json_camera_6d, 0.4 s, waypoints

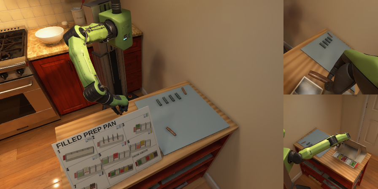R -109 88 854, 0 73 69, 88 -33 35, 2, tips 15 32 124, 16 55 126, 7 44 65, -10 42 58. Base. Camera 830, -1 -72 -69
{"arm": {"position": [-0.109, 0.088, 0.854], "rotation": [-0.479, -0.605, 0.636, 0.878, -0.328, 0.349], "gripper": 0.002, "thumb": [0.015, 0.032, 0.124], "index": [0.016, 0.055, 0.126], "middle": [0.007, 0.044, 0.065], "ring": [-0.010, 0.042, 0.058]}, "base": [0.000, 0.000, 0.000]}

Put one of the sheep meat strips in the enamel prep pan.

{"arm": {"position": [-0.107, 0.152, 0.916], "rotation": [-0.480, -0.607, 0.634, 0.877, -0.332, 0.348], "gripper": 0.000, "thumb": [0.016, 0.040, 0.122], "index": [0.017, 0.049, 0.123], "middle": [0.007, 0.045, 0.065], "ring": [-0.010, 0.042, 0.058]}, "base": [0.000, 0.000, 0.000]}
